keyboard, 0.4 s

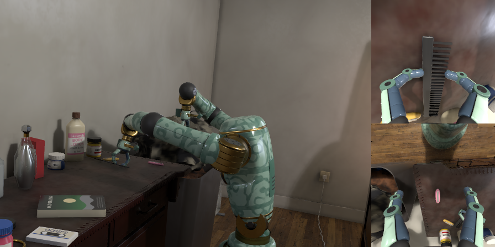R 22 321 1691, 0 100 0, -33 0 -94, 83, tips 0 -50 96, 0 49 97. L -215 447 1618, -20 94 -28, -60 -34 -72, 26, tips 0 20 85, 0 -17 85. Camera 457, 1 16 99, 100 -9 0

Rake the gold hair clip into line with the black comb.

L> d8 f1 w17 e6 x15
